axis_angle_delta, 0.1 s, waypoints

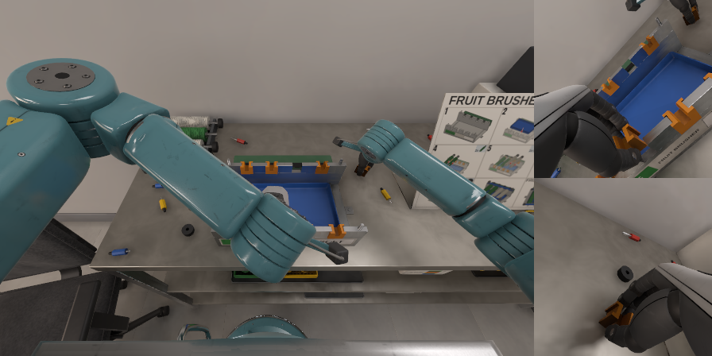R 563 -300 870, 0 0 -100, 75 -67 0, 16, tips 15 32 124, 21 63 125, 4 64 125. L 336 -14 959, 1 4 -100, -100 1 -1, 16, tips 15 -30 124, 21 -61 125, 4 -62 125. Base. Head 0 52. Camera 143 0 1358, 62 0 -78, 0 -100 0

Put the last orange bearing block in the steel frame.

right position: -0.3 1.5 7.9; rotation: 0.82 -0.39 0.42 0.5; gripper: 0.2; thumb: 0.2 1.7 -0.6; index: -0.1 -1.2 -0.4; middle: 0.0 -0.5 -0.2
left position: 0.0 0.0 -0.1; gripper: 0.2; thumb: 0.2 -1.8 -0.6; index: -0.1 1.1 -0.4; middle: 0.0 0.6 -0.3
base: 0.0 0.0 0.0
head: -0.3 -0.1
